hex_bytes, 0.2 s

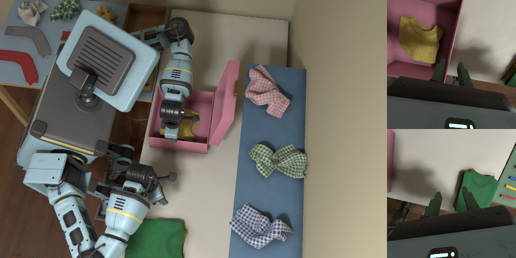R -126 1429 433, 26 97 -3, 36 -13 -92, 49. L -84 1459 686, 1 100 0, -14 0 -99, 30. Base. Camera 2399, -1 90 44, 100 1 0

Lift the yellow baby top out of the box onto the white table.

8487A78048337DB7398DC81A7597D5817802972BA7800800800
